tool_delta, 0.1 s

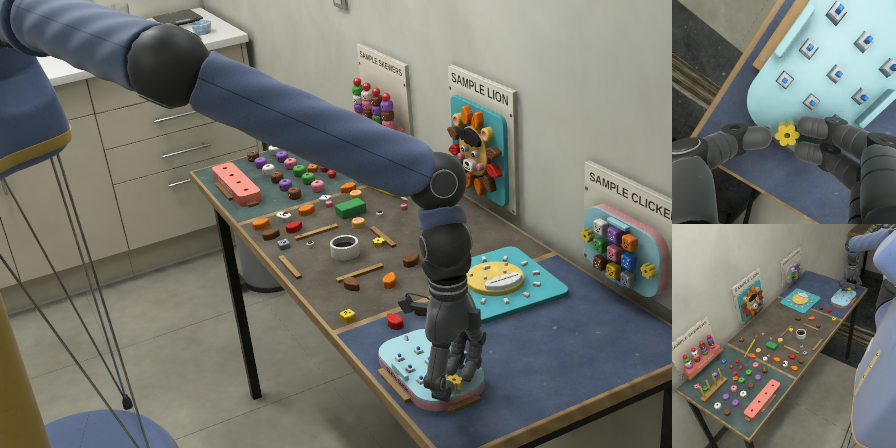R 92 902 1163, -1 100 -1, 50 1 86, 25, tips 0 -25 158, 15 23 160, -15 23 160. Base. Camera 1735, -5 45 89, 99 11 0

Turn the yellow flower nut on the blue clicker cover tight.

R499501501500500452499t500500500i500499500m500500500 B500500500
